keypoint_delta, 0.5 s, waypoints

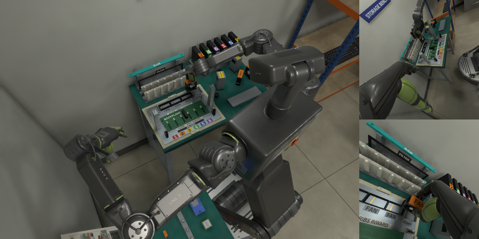R 36 1054 897, 2 100 -4, -34 4 94, 19, tips 15 29 124, 23 63 126, 6 63 125, -10 41 57, -21 41 51. L -262 865 412, 2 100 0, -37 1 -93, 96, tips 15 12 123, 21 -106 124, 4 -106 125, -13 -107 122, -28 -104 102. Base. Camera 1136, -2 85 53, 100 2 0

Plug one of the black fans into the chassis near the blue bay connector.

R472518473501500514505499484t503527489i498484494m499487494r500503498l500500500 L500500500 B500500500
